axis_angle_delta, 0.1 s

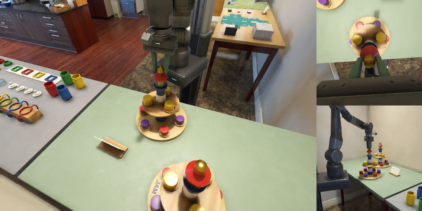R 423 168 315, 0 0 -100, 35 -94 0, 35. Base. Camera 800 498 626, -51 -48 -72, -66 75 -3

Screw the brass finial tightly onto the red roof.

rotation: 0.07 -0.04 -1.00 0.1; gripper: 1.3
